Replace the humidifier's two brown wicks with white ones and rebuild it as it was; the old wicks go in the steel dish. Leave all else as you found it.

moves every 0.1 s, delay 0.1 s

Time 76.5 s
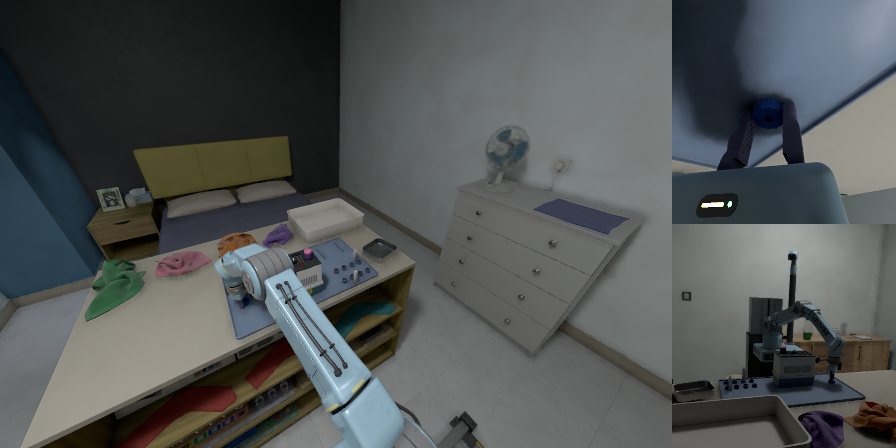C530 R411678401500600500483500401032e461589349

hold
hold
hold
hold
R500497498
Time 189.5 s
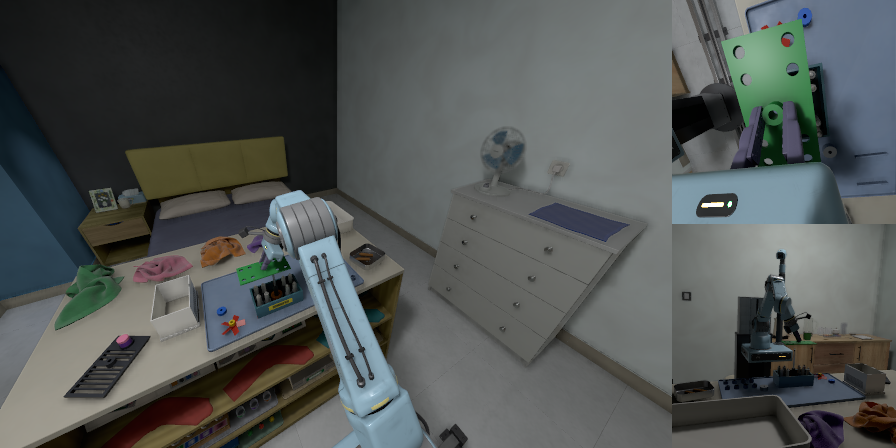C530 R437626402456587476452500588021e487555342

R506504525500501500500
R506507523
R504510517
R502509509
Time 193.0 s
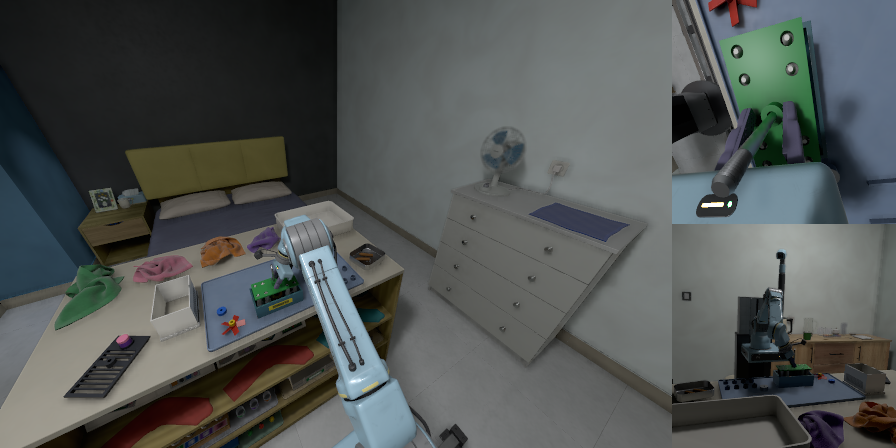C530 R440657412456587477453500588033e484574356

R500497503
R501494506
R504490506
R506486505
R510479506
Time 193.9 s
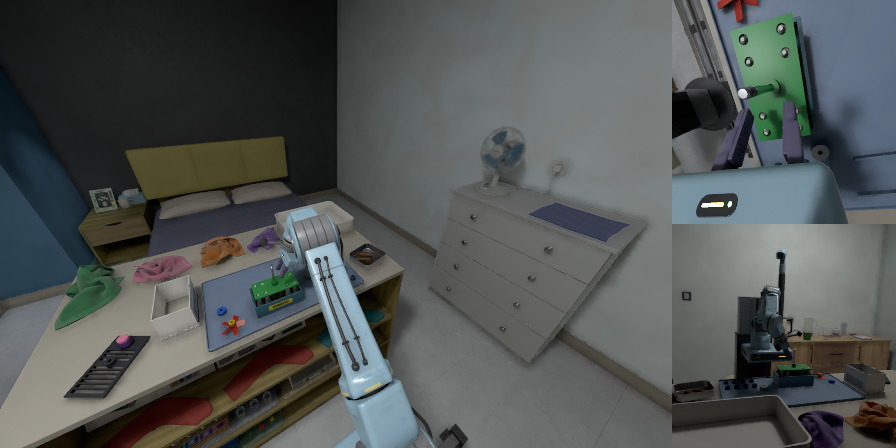C530 R447645418456587478455500589047e490570357

R533503524500518500500
R534509526500522500500
R533513526500522500500
R532516526500522500500
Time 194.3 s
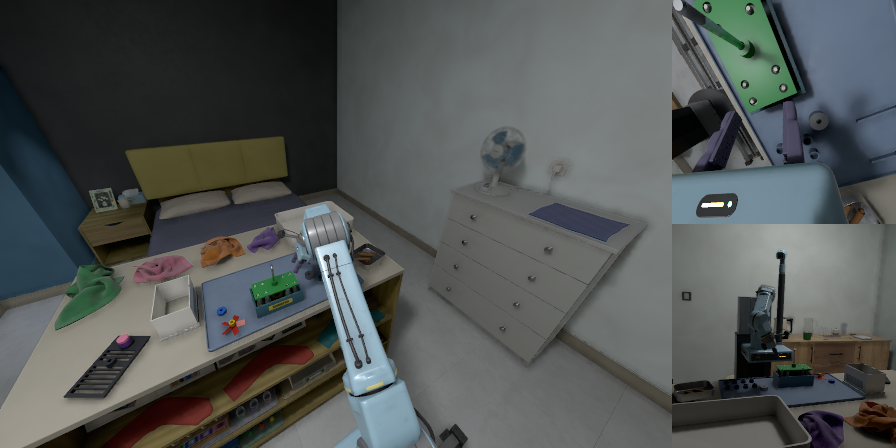C530 R461646429451587491481500598051e496571360

R532517526500522500500
R530519526500522500500
R527521525500521500500
R520524522500517500500
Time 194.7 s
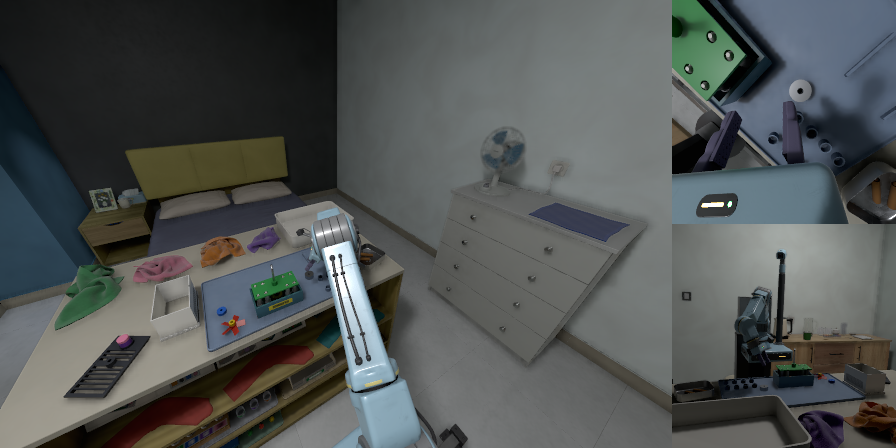C530 R475654440451587507514500599051e500576364

R512524518500512500500
R504519511501506500500
R499513505
R498506501
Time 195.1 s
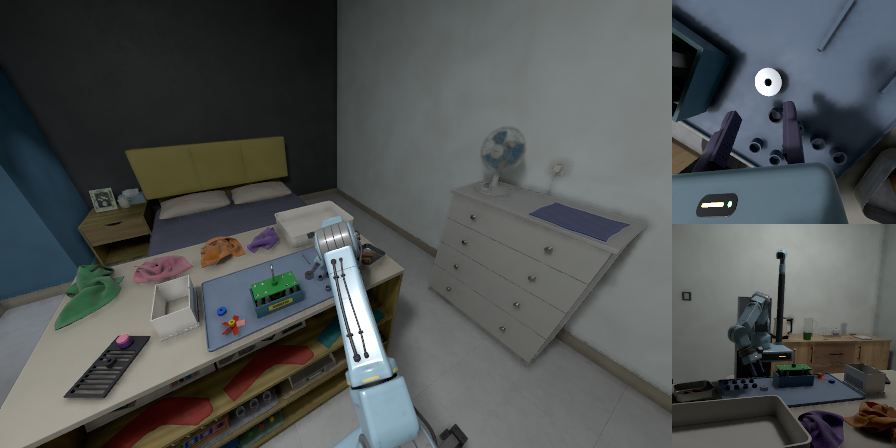C530 R479663447452587514529500596051e501582367

R499502500500500500500
hold
hold
R497504501
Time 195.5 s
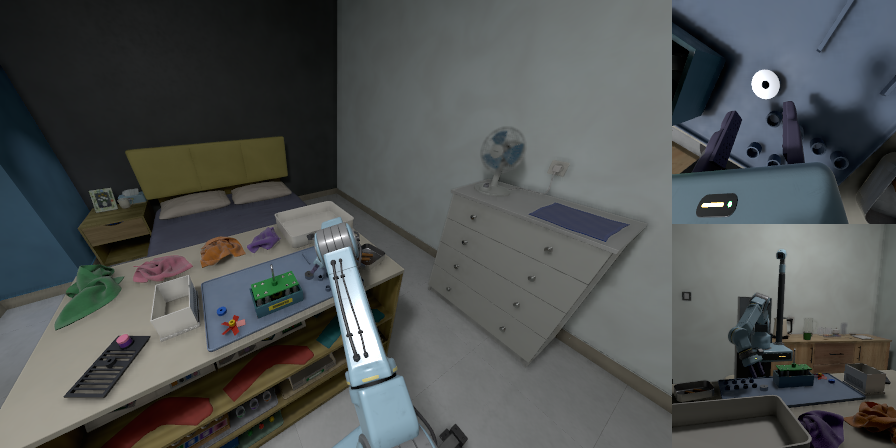C530 R479664447452587514529500596051e500583367

R493509502
R489517503
R487522503
R487524503
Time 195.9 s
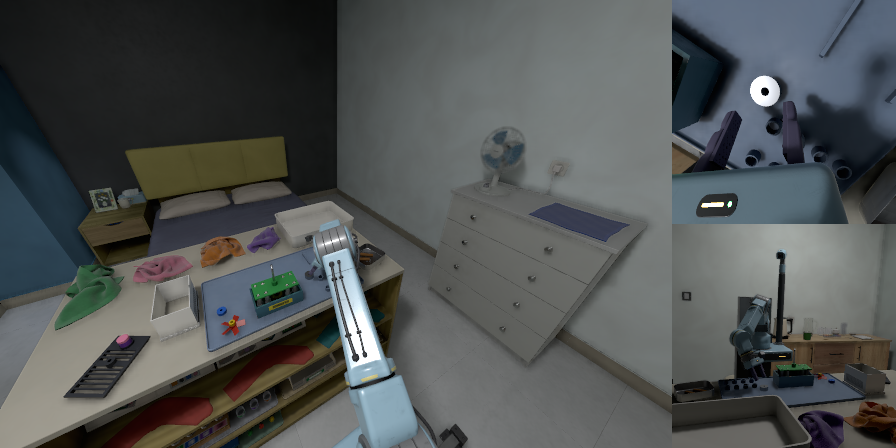C530 R475669448452587514528500596051e498588369

R489520503
R492513500
R495507497
R497503496
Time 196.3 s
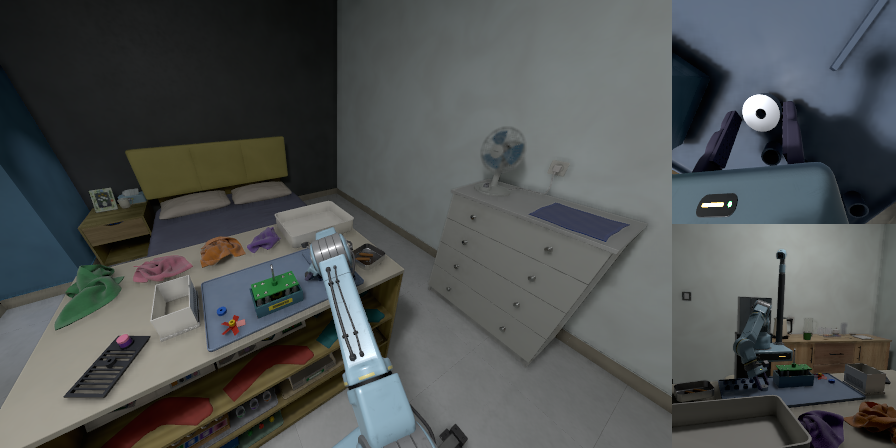C530 R471677448452587514529500596051e496592370

hold
R500500500
R500500500500500500482
hold
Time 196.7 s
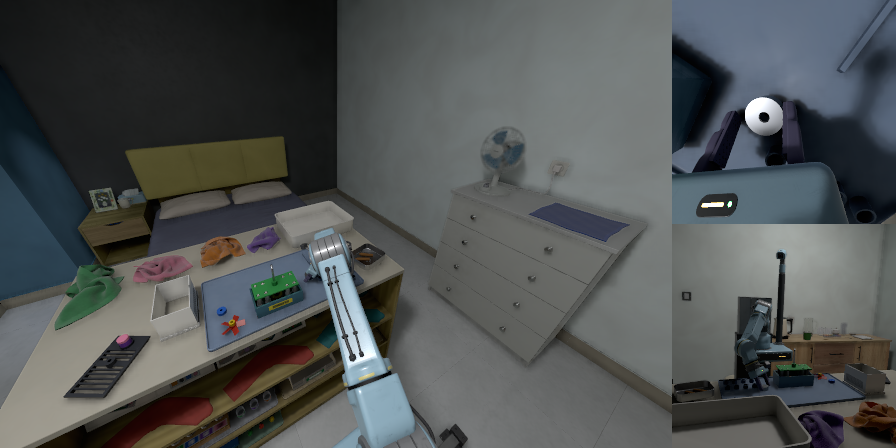C530 R471677448452587514528500596051e496592370

hold
hold
hold
hold
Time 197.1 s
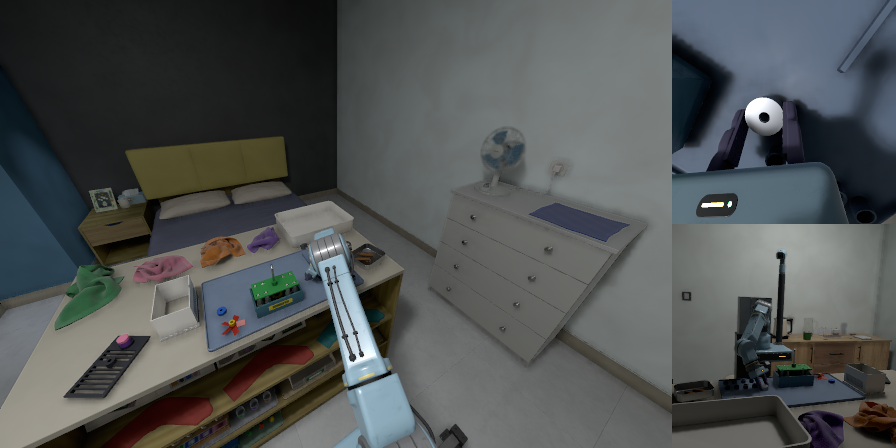C530 R471677448452587514528500596040e496592370

hold
R500499500500500500490
hold
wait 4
R501495500
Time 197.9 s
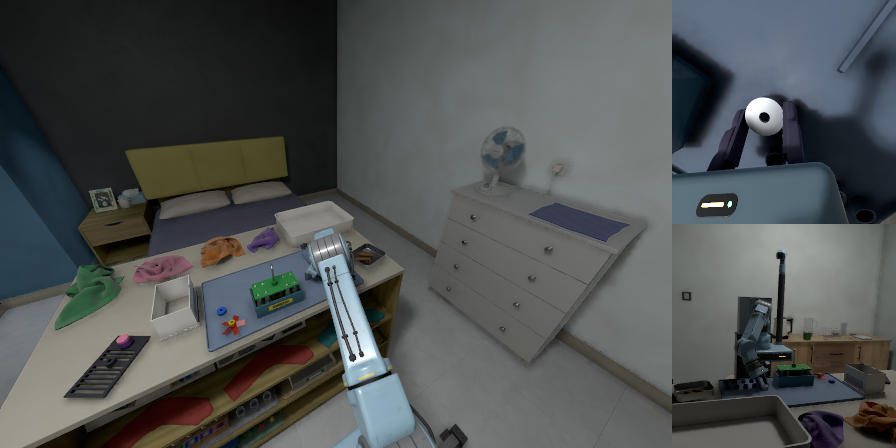C530 R471677448452587514528500596039e496592370

R500489500
R498478499500498500500
R496469496500496500500
R492460492500492500500
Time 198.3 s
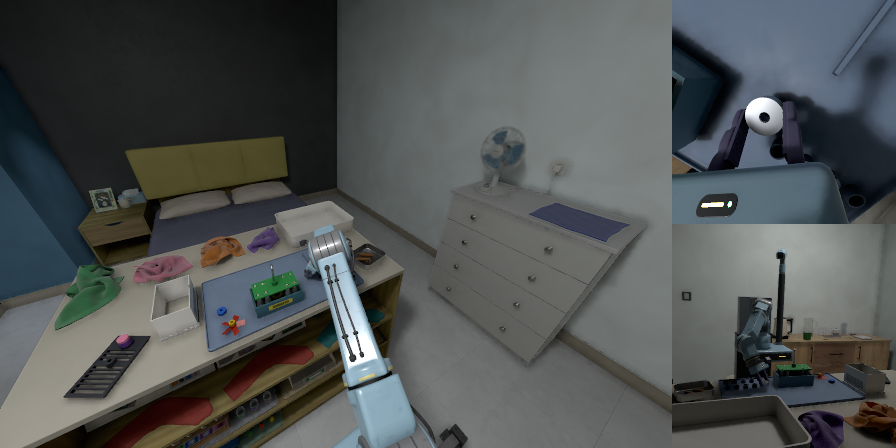C530 R470668447452587513526500597039e496587368

R487458487499487500500
R483459483499484500500
R481462481500484500500
R479464479500483500500
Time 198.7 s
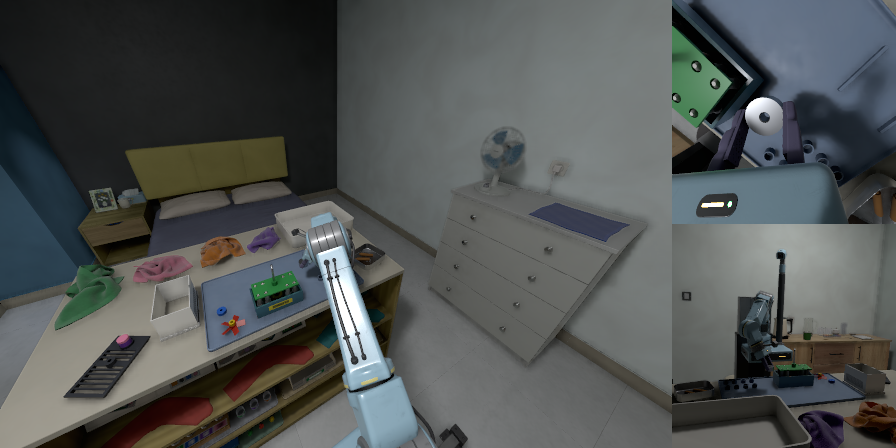C530 R463651440450587503505500600039e495577363

R478466478499483500500
R478467477499483500500
R477469476500483500500
R475470475500483500500
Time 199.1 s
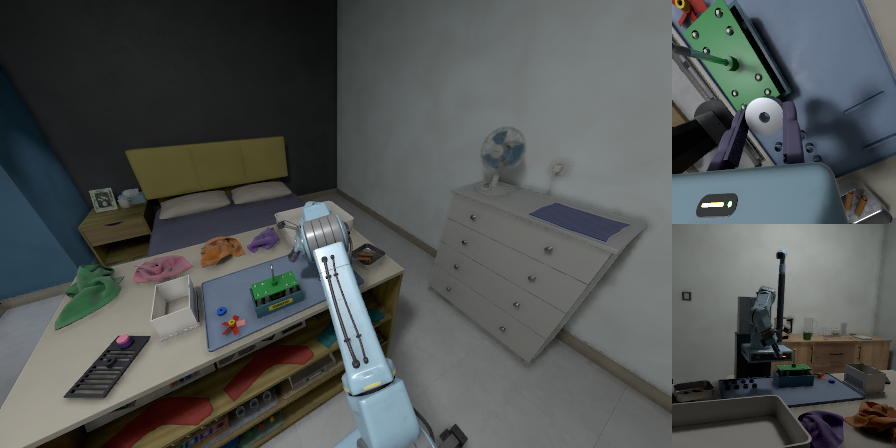C530 R454636430451587489479500598039e493571358

R476471475500484500500
R475475474499485500500
R476481475499486500500
R478493478500490501500
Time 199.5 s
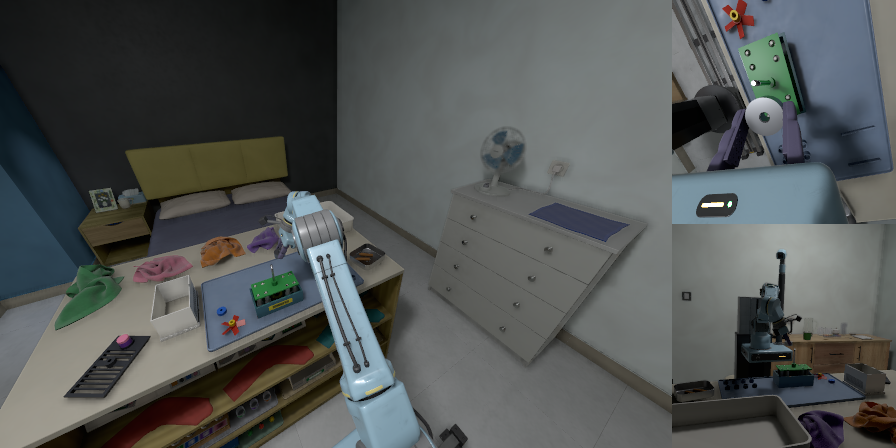C530 R443626419455587478457501590039e489566353

R483504483500494501500
R491512490
R496513497
R500508499
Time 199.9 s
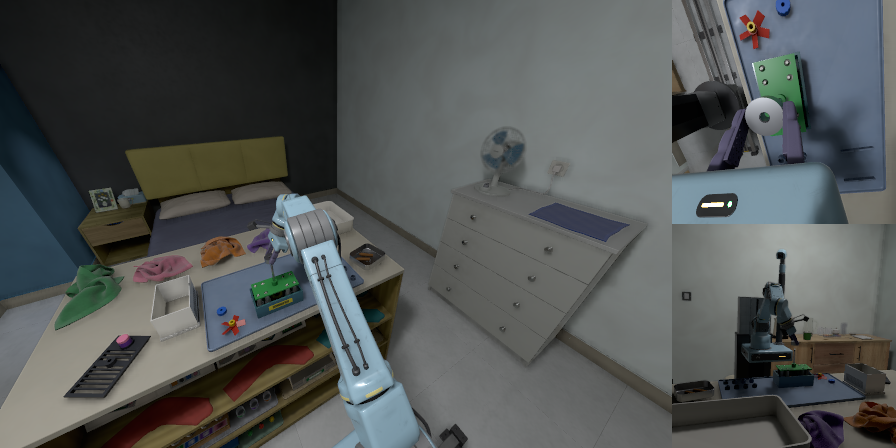C530 R438629414456586476452500588039e486566352

hold
R500500500
hold
hold
R501502500
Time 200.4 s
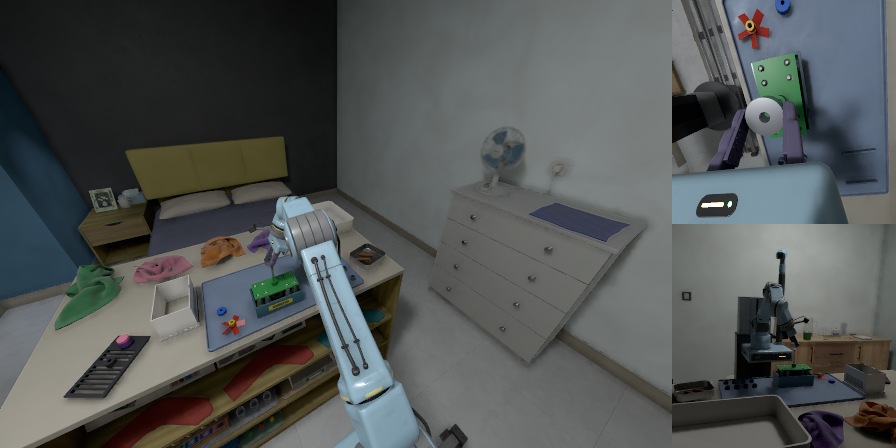C530 R438630414456586476452500588039e486566352

R501505500
R501507500
R501507500
R500506500
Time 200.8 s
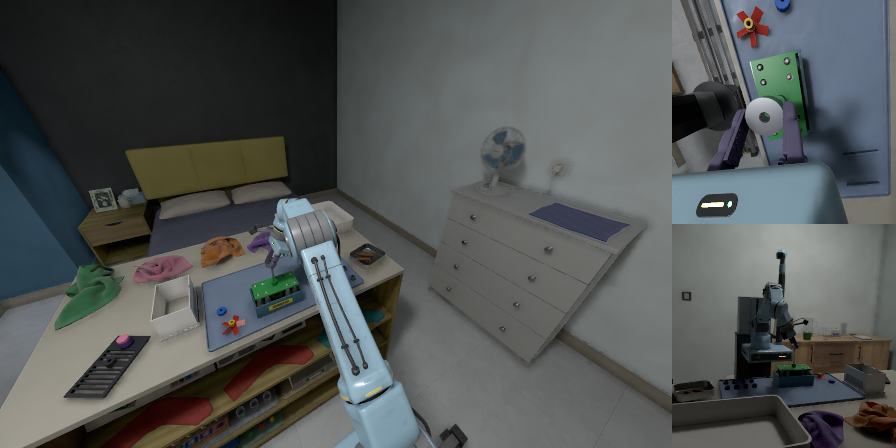C530 R439633414456586476452500588039e486566352

R500505500
hold
hold
hold
R500506500
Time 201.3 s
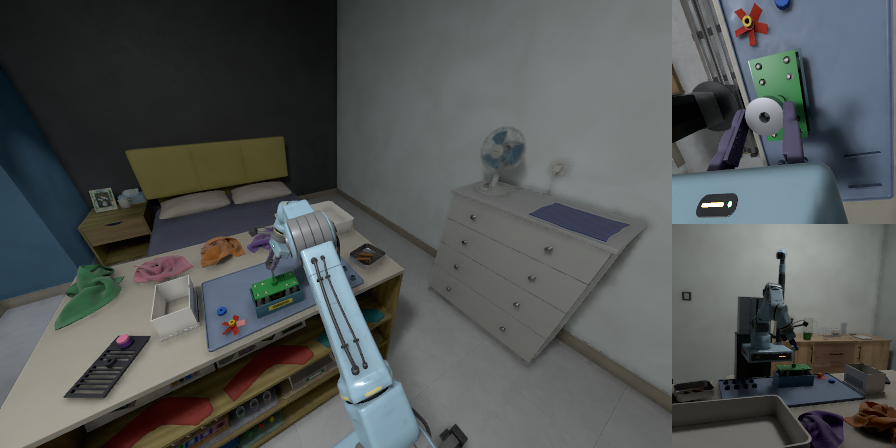C530 R439634414456586476452500588039e486567352

R500514500
R500525500
R500531500
R501531500
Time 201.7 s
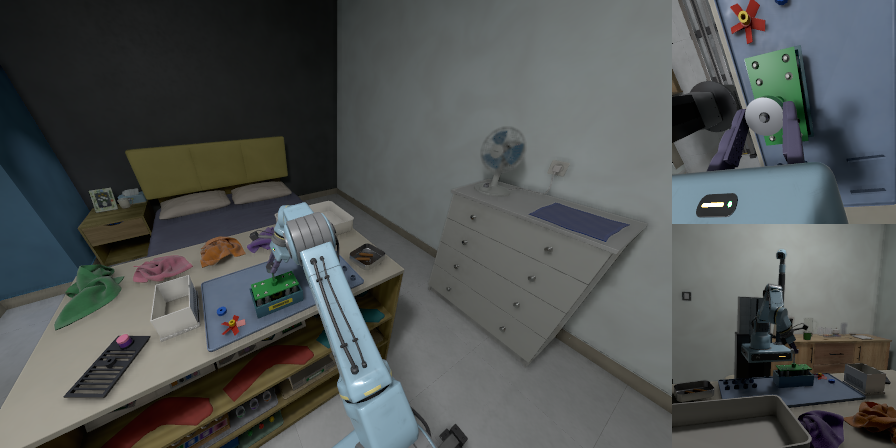C530 R439642414456586476452500588039e485570355

R501524500
R501516500e494508502
R500509500e495505501
R500504500500499499500
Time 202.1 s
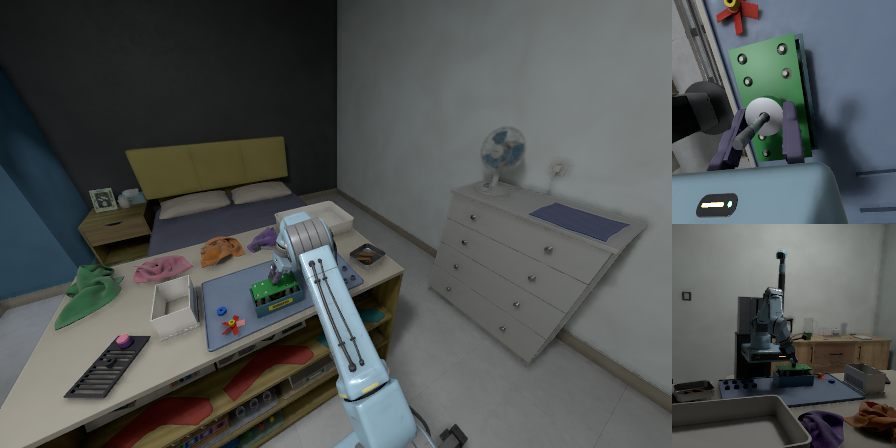C530 R439651414456586476453500588039e484573356

hold
hold
hold
R500501500500500500512
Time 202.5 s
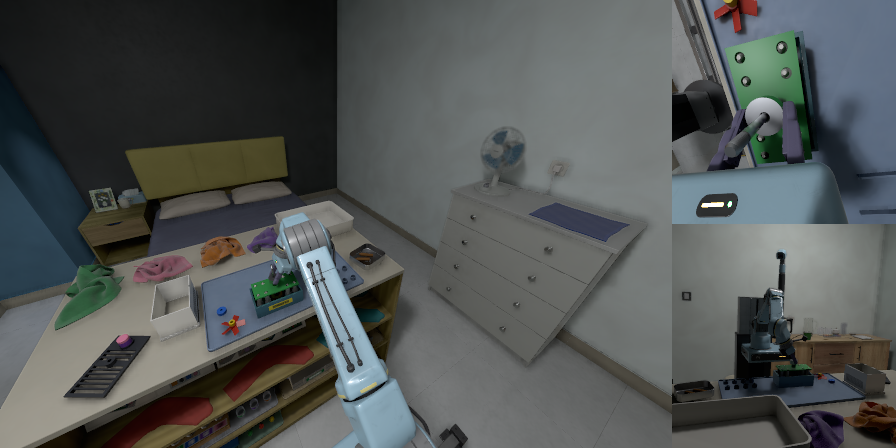C530 R439652414456587476452500588039e483574356

hold
hold
hold
hold
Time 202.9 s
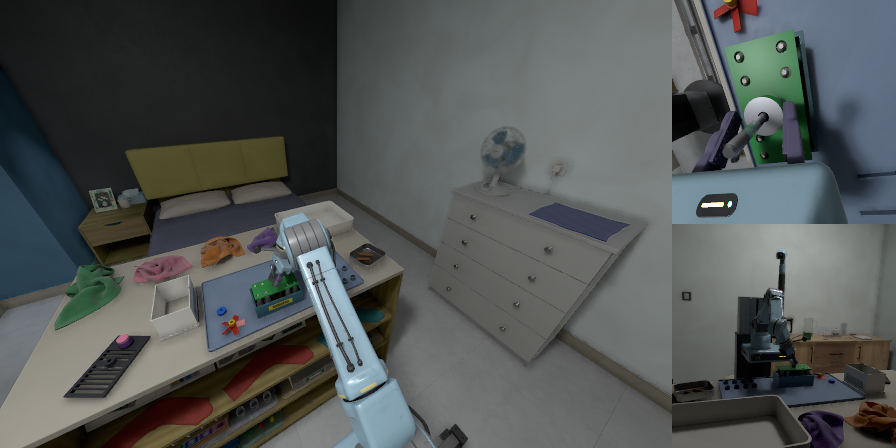C530 R439652414456587475452501588051e483574356

hold
R500497503
R501493506
R506485507
R511475508500500500508
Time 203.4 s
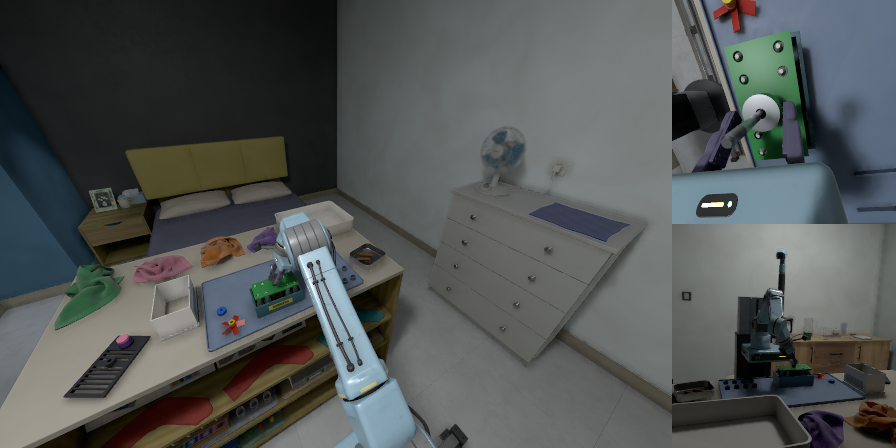C530 R440649416456587475452501588051e484574356

R516465508501499499500
R517460508502497498500
R510460502502496497500
R501467495502495495500
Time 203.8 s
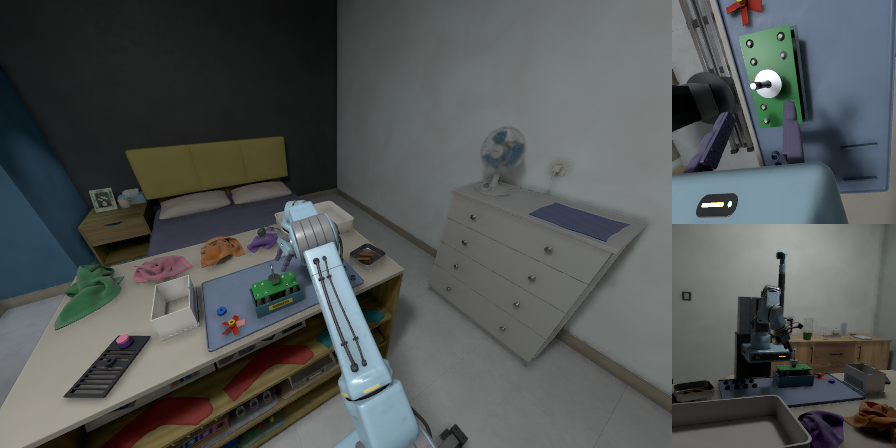C530 R446632419460588476449500586059e488569355

R487480486504493494500
R476492479505492494500
R469504474505491493500
R466512472506490492500
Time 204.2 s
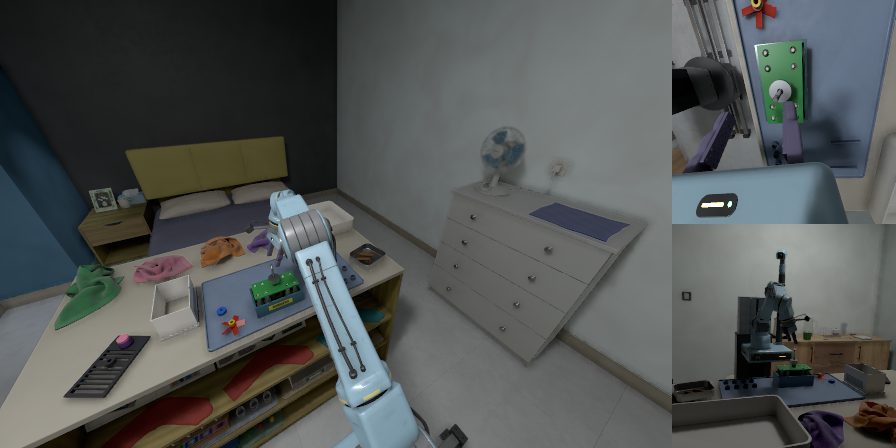C530 R437628410471593478439500579059e481564348

R465516472506490492500
R466518473507490492500
R467521474507490493500
R467524475507490493500
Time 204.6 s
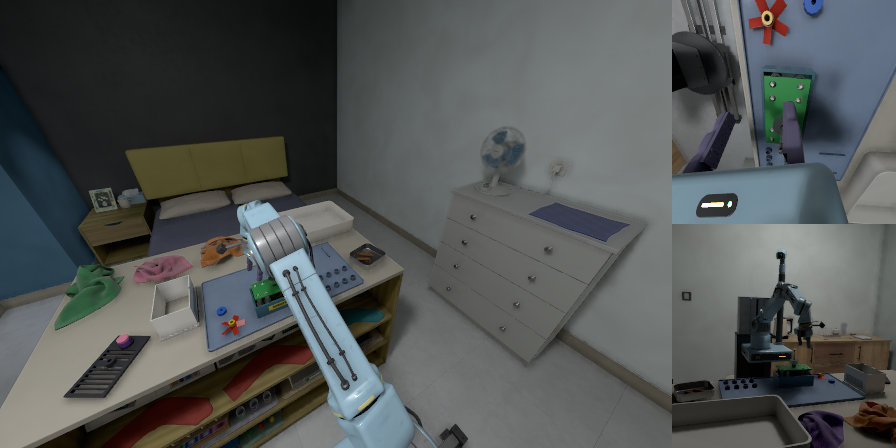C530 R422636399485598484428500569059e469564339

R469528477508490493500
R471532478508490494500
R475536480508490494500
R479539484507491495500
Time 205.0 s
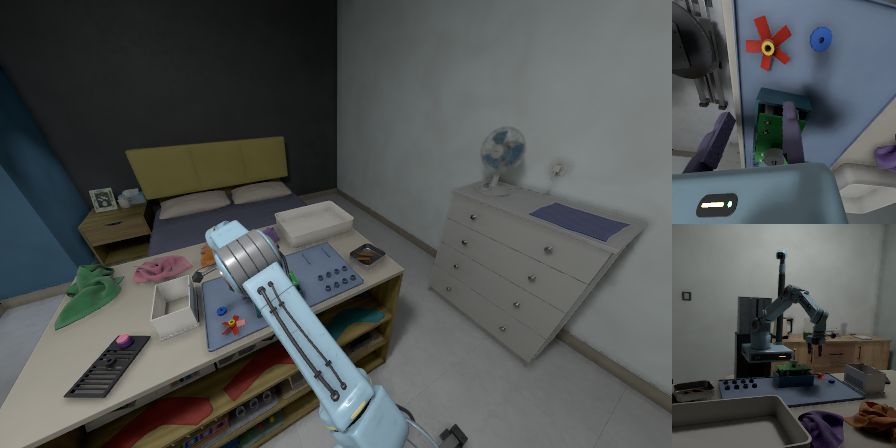C530 R409649389496600495418500557059e457570332

R485539489505494496500
R491535493503496498500
R496527497502498499500
R498517498
